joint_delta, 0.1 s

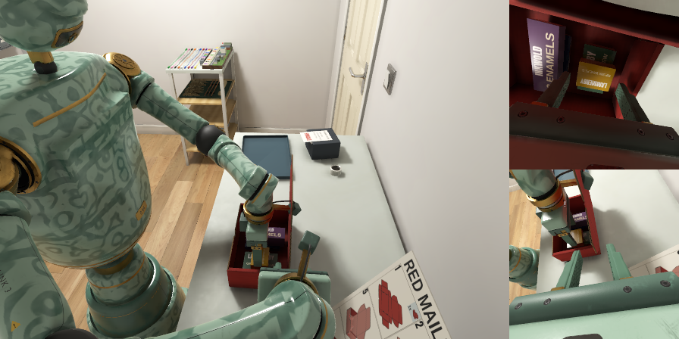R joints 63 41 -48 72 139 -98 -41, 549 -197 1043, -1 78 -62, 100 1 0, 39. L joints 59 -5 -62 69 90 -126 105, 471 -49 915, -1 0 -100, 0 -100 0, 74. Torso joints 378. Base. Camera 529 -556 1552, -10 79 -60, 99 11 -3

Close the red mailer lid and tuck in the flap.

R500499500499499500499500 L528532510588600413583497 B500500500
